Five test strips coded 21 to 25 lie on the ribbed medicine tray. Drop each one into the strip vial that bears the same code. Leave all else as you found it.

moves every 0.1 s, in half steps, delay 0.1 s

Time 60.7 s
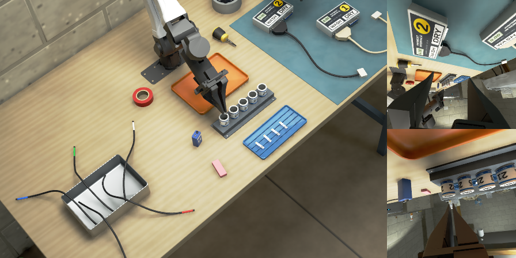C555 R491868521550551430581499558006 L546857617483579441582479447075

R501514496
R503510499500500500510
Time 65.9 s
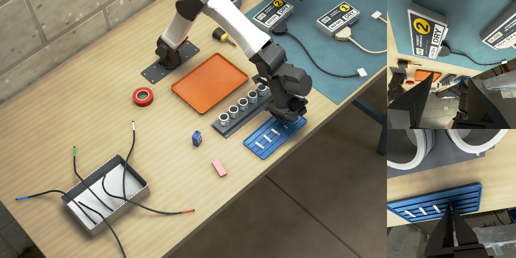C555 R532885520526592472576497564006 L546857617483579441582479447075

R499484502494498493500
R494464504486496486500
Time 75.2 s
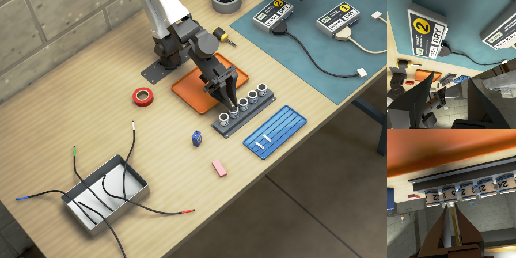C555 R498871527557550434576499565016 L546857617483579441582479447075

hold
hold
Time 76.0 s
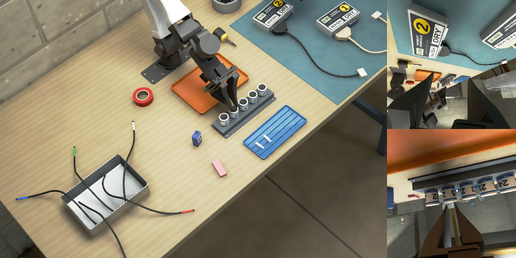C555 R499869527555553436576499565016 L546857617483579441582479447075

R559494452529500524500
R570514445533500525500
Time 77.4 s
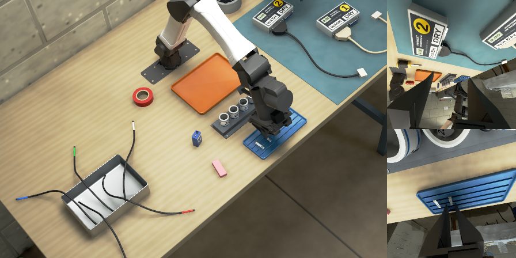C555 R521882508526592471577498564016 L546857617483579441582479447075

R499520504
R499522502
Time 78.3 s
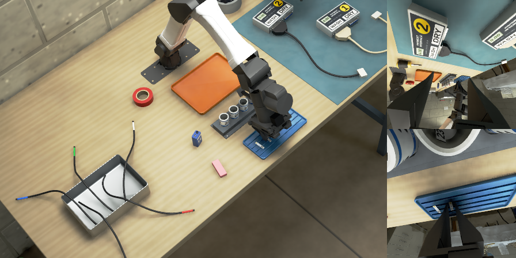C555 R520885509526592471577498564006 L546857617483579441582479447075

hold
hold
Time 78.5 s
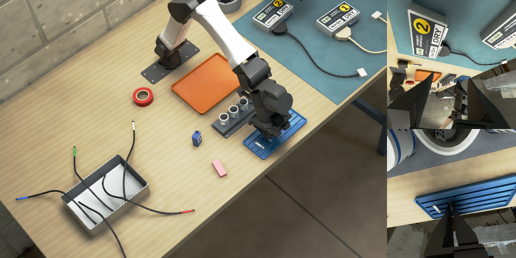C555 R520885509526592471577498564006 L546857617483579441582479447075

R500504500500500500497
hold
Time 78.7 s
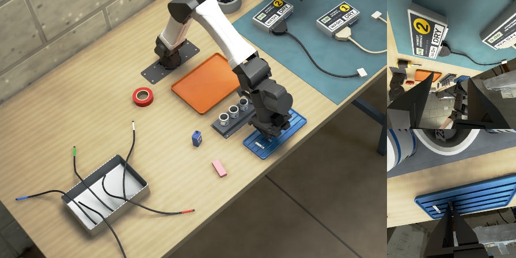C555 R520885509526592471577498564006 L546857617483579441582479447075

hold
R499486504494498493507
R498466510486496486500
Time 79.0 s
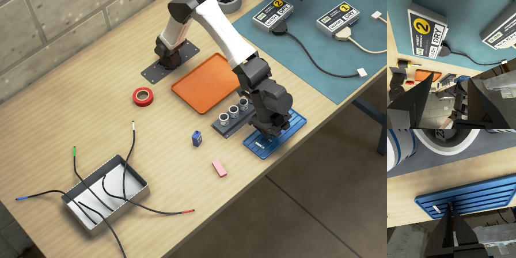C555 R520885509526592471577498564006 L546857617483579441582479447075

R495444524480492480500
R491432535479492477500
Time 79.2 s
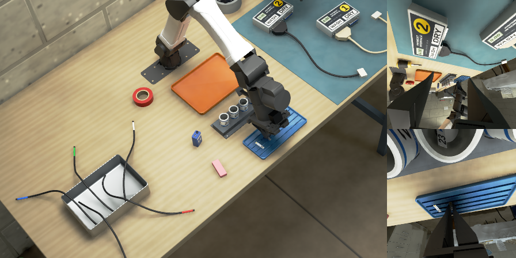C555 R520883509530590469577497564006 L546857617483579441582479447075

R488434549477490476500
R486440561476490478500
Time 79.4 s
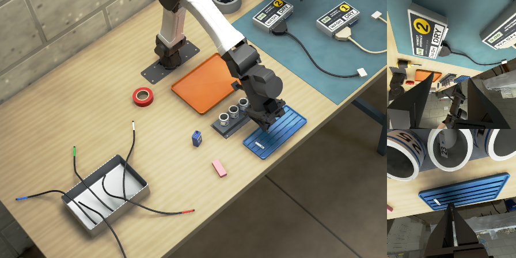C555 R519877512537585463575496566006 L546857617483579441582479447075

R483450573476490478500
R485460578476490478500
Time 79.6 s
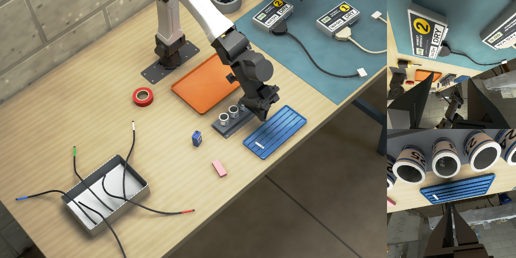C555 R518871518544580458572496569006 L546857617483579441582479447075

R486474582477492476500
R487484580477492476500
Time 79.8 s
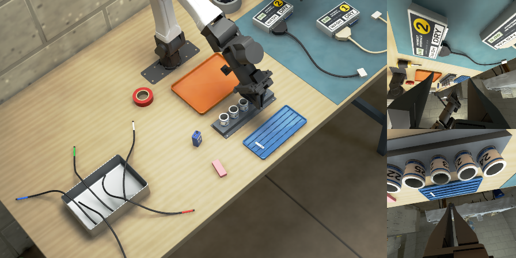C555 R516867525551573454570496572006 L546857617483579441582479447075

R488500566477492476500
R489512547476494478500
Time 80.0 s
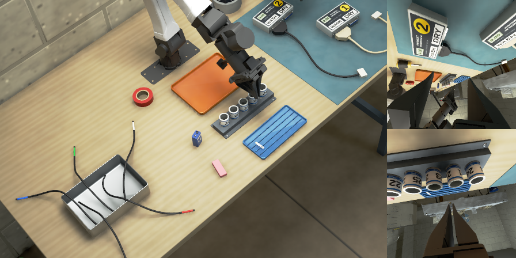C555 R515865533557565451567496574006 L546857617483579441582479447075

R492514527481496482500
R497510514486498486500
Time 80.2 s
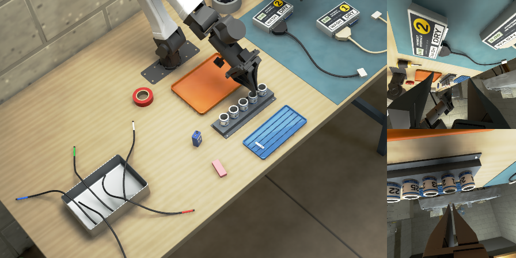C555 R514866538563557448565497576006 L546857617483579441582479447075

R500506504
R500502500495500496500
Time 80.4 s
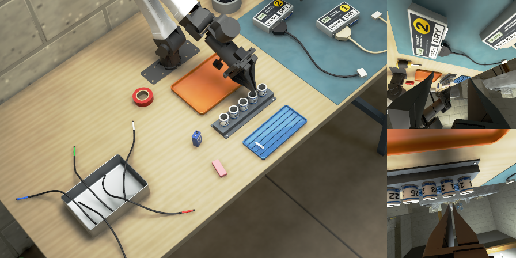C555 R514867540566552446564498577006 L546857617483579441582479447075

hold
hold
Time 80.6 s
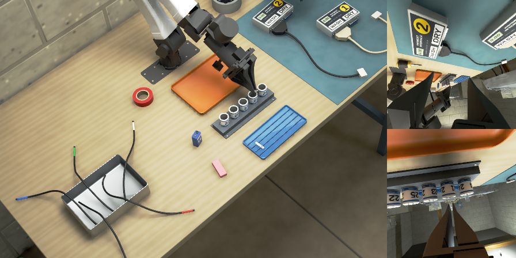C555 R514868540567550445564498577006 L546857617483579441582479447075

R498506499
R496512499
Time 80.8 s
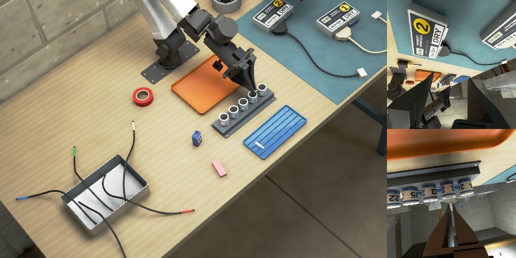C555 R514868540567550445564498577006 L546857617483579441582479447075

R498514499
R500512500498498499510
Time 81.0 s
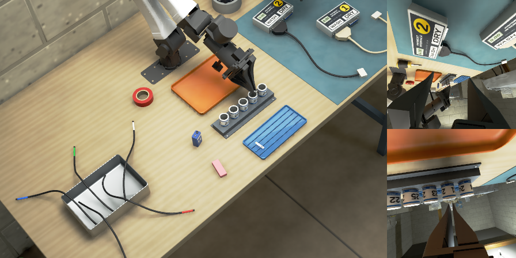C555 R513869540567550445564498577006 L546857617483579441582479447075

hold
hold
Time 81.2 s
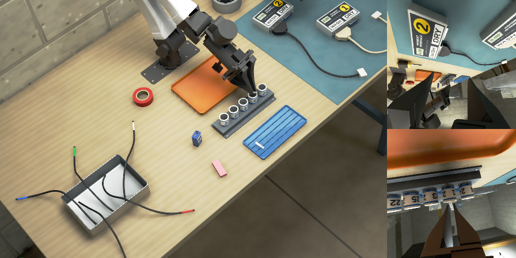C555 R513870540567550445564498577016 L546857617483579441582479447075

R503500499500500500500
hold
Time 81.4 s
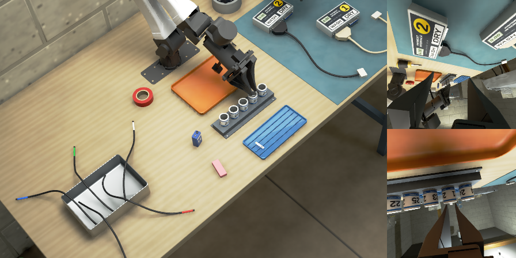C555 R513871541567550445564498577016 L546857617483579441582479447075

hold
hold
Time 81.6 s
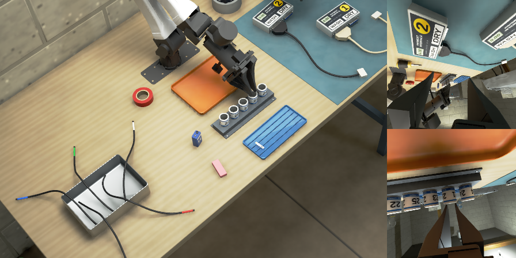C555 R513871541567550445564498577016 L546857617483579441582479447075

R501498498
hold
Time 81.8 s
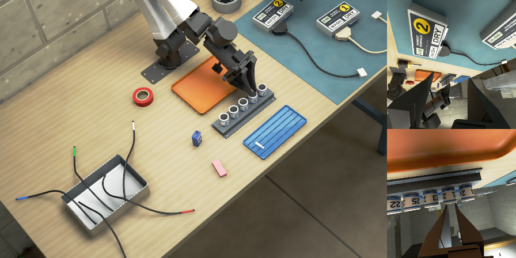C555 R513871541567550445564498577016 L546857617483579441582479447075

hold
R503488486506502507500
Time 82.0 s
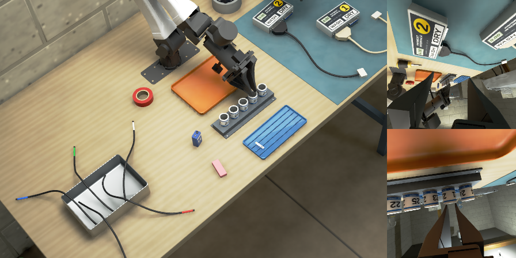C555 R513871540567550445564498577016 L546857617483579441582479447075

R503478469512502513500
R504476444518504520500
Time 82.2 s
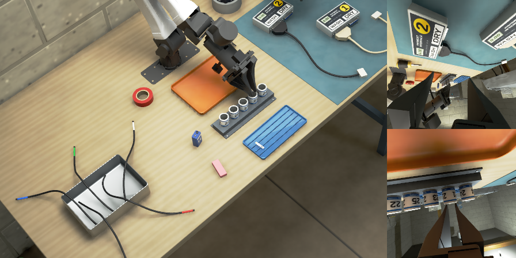C555 R513871540566552446564498576016 L546857617483579441582479447075

R502484426521504523500
R505498414522504526500
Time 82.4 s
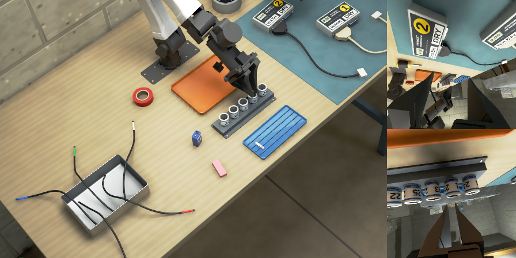C555 R514868535563558447565498576016 L546857617483579441582479447075

R502512409522504526500
R502524409523504524500
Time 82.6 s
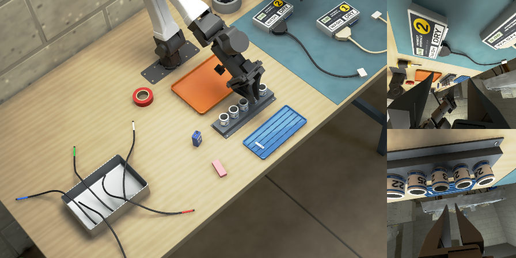C555 R514867527557566451567498574016 L546857617483579441582479447075

R501532413523502524500
R497542422523502524500
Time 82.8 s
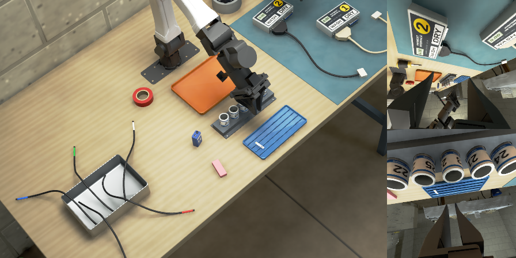C555 R515869518551573455568498573016 L546857617483579441582479447075

R494550438523504524500
R495550457525504524500
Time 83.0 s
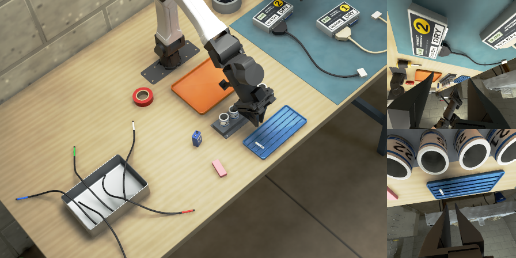C555 R515872510545580459569498572016 L546857617483579441582479447075

R497546473523504524500
R499534487518502520500
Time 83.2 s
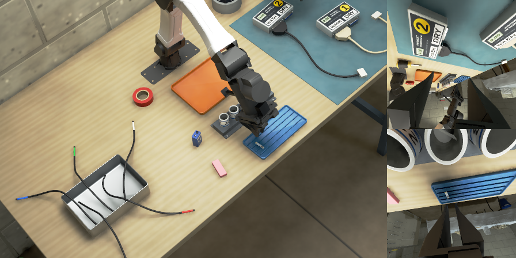C555 R514877505538586465571497571016 L546857617483579441582479447075

R498524493511502515500
R497516497507500509500
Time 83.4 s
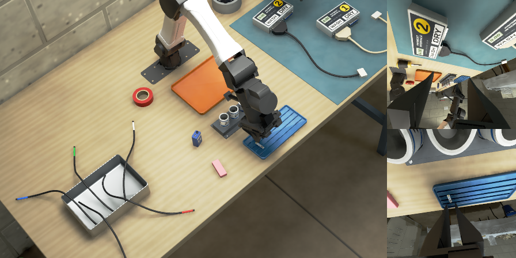C555 R514880503532590470571498570016 L546857617483579441582479447075

hold
hold
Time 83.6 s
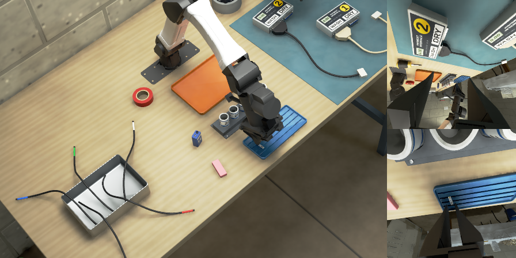C555 R514882503529592472572498570016 L546857617483579441582479447075

hold
R500510500
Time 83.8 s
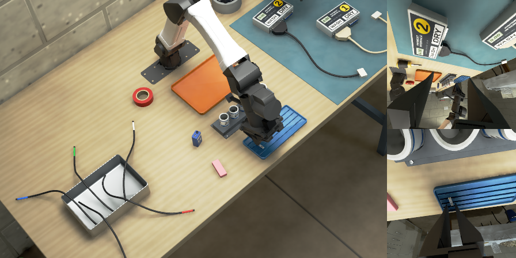C555 R514882503529592473572498570016 L546857617483579441582479447075

R500518500
R500520500
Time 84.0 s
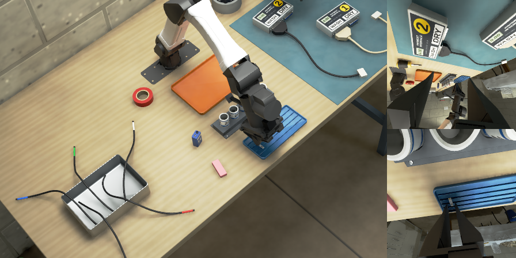C555 R514883503529592473572498570016 L546857617483579441582479447075

R500518500
R501512498
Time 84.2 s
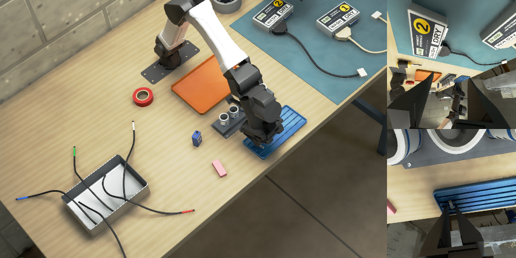C555 R514884503529592473572498570016 L546857617483579441582479447075

hold
hold
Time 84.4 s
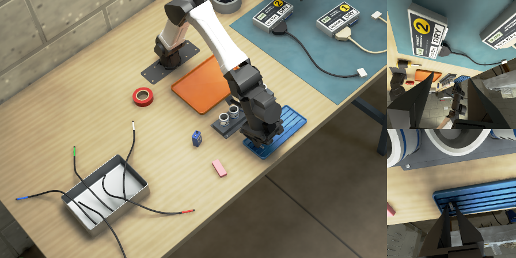C555 R514885503529592473572498570016 L546857617483579441582479447075

R501502498500500500491
hold
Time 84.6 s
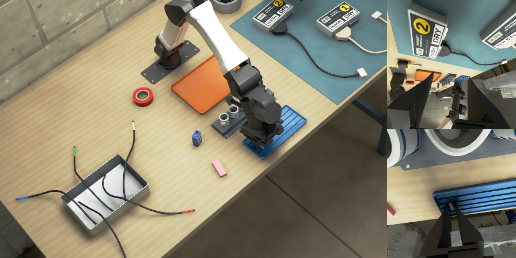C555 R514885503529592473572498570014 L546857617483579441582479447075

hold
hold
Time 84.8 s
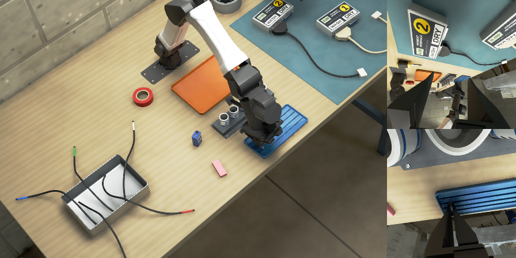C555 R514885503529592473572498570006 L546857617483579441582479447075

R500502500500500500497
hold
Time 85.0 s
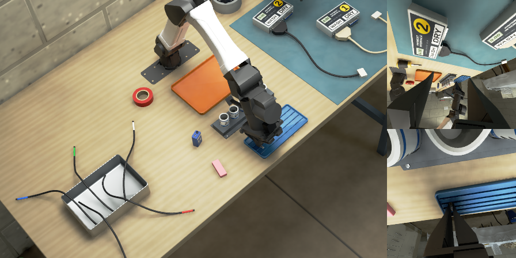C555 R514885503529592473572498570006 L546857617483579441582479447075

hold
R502486505494498493507
R503468514488496487500
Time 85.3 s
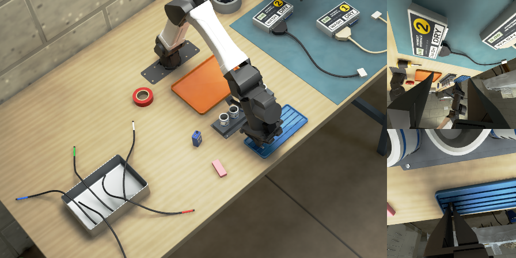C555 R514885503529592473572498570006 L546857617483579441582479447075

R506448530482494480500
R509436548481492478500
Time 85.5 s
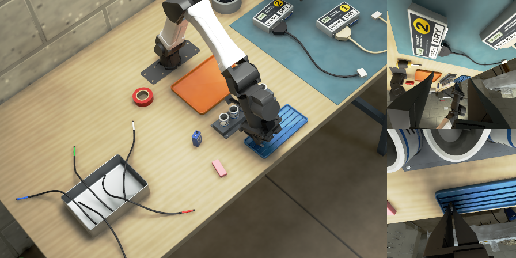C555 R514883504532590471571498570006 L546857617483579441582479447075

R513436567483492478500
R514442580483492478500
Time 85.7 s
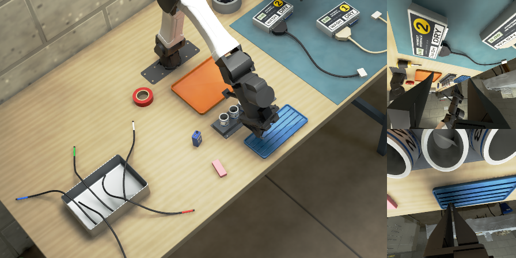C555 R515877508539586466569497572006 L546857617483579441582479447075

R515452585483492478500
R517460584483494478500
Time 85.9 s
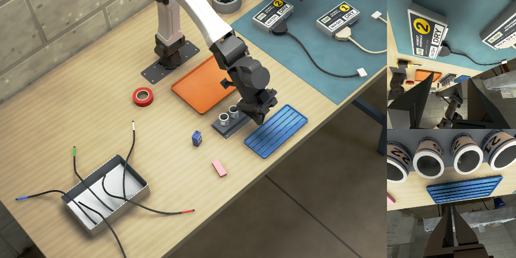C555 R516872515545581463567497574006 L546857617483579441582479447075

R517470586483494478500
R512478586483494478500
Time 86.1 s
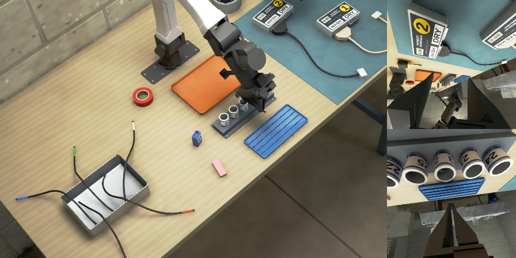C555 R518868523552575459565497576006 L546857617483579441582479447075

R510488585483494478500
R513496580482494480500
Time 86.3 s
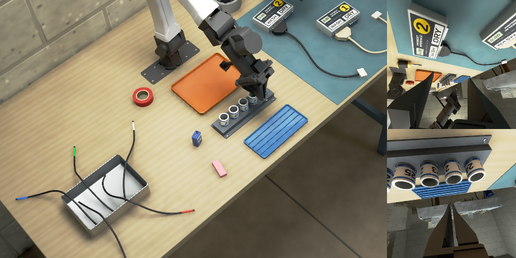C555 R519865532558569457563497578006 L546857617483579441582479447075

R511506562482494480500
R507510543483496478500
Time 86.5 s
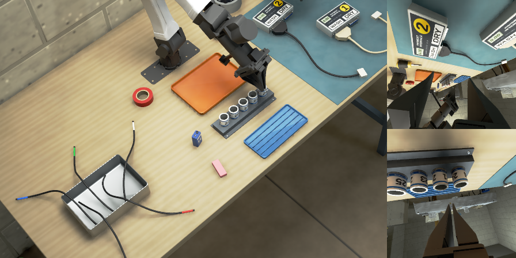C555 R520865540563563454561497579006 L546857617483579441582479447075

R503512527486496482500
R503510516488498487500
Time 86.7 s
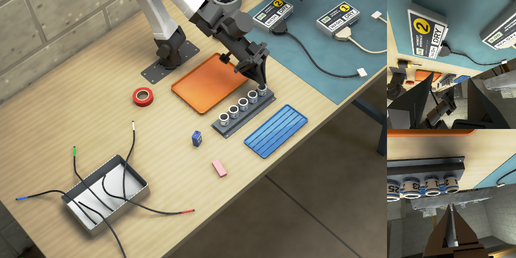C555 R521866544567556452559498581006 L546857617483579441582479447075

R502506507493498491500
hold
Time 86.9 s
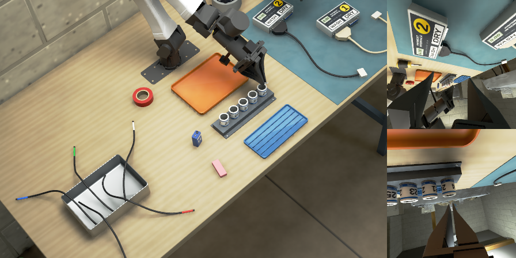C555 R521867546570552451558498582006 L546857617483579441582479447075

R502500501
hold
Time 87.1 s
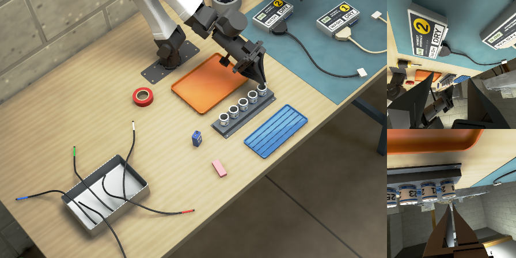C555 R521868546571550451558498582006 L546857617483579441582479447075

hold
R497506501
R497512503
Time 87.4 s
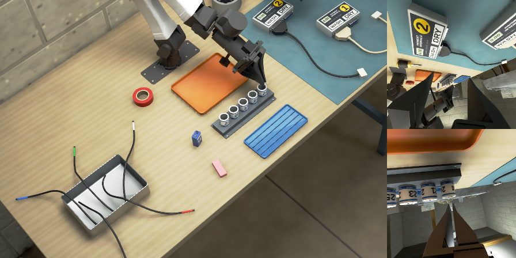C555 R521868547572550451558498582006 L546857617483579441582479447075

R497514503
R497510501498500499510
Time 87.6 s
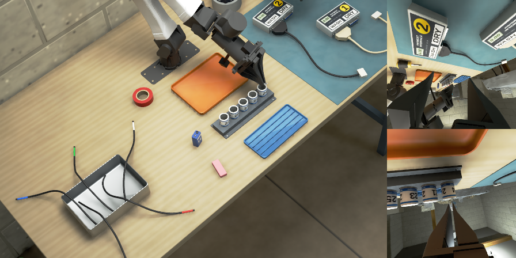C555 R521869547572550451558498582006 L546857617483579441582479447075

hold
R500502500
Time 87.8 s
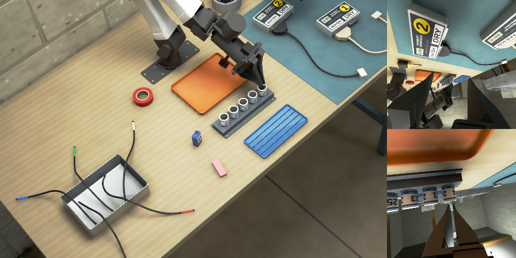C555 R520870547572549451557498582015 L546857617483579441582479447075

hold
hold
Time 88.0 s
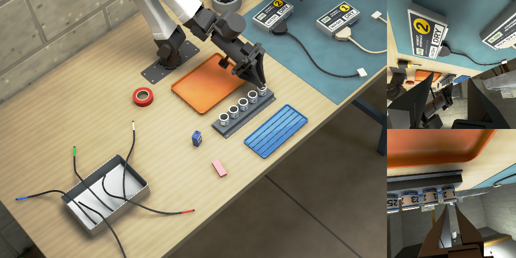C555 R520870547572549451557498582016 L546857617483579441582479447075

hold
R500482500502500505500
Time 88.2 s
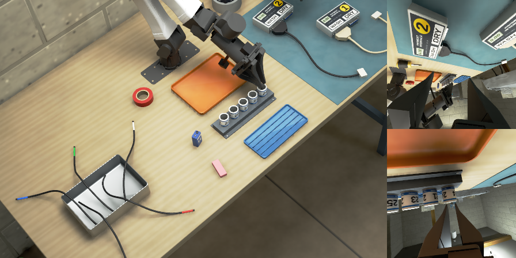C555 R520870547572549451557498582016 L546857617483579441582479447075

R497464501505500508500
R492442505507500511500
